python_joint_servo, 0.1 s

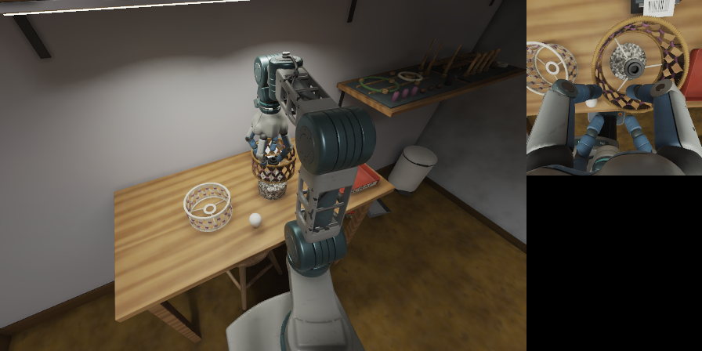R joints 18 -16 -1 96 -6 85 135, 538 -49 247, 0 1 -100, -65 -76 -1, 58, tips 0 -39 157, 39 0 157, 0 38 157, -39 0 158. Torso joints 523. Base. Head -18 45. Camera 17 138 698, 67 -22 -71, -31 -95 0
arm.servo_j([0.309, -0.283, -0.016, 1.676, -0.102, 1.482, 2.348])
arm.gripper.move(0.058)
arm.move_thumb(0.000, -0.039, 0.157)
arm.move_index(0.039, 0.000, 0.157)
arm.move_middle(0.000, 0.038, 0.157)
arm.move_ring(-0.039, 0.000, 0.158)
torso.move(0.523)
base.move(0.000, 0.000, 0.000)
head.move(-0.313, 0.785)

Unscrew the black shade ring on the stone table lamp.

arm.servo_j([0.276, -0.191, 0.103, 1.544, -0.011, 1.485, 2.549])
arm.gripper.move(0.059)
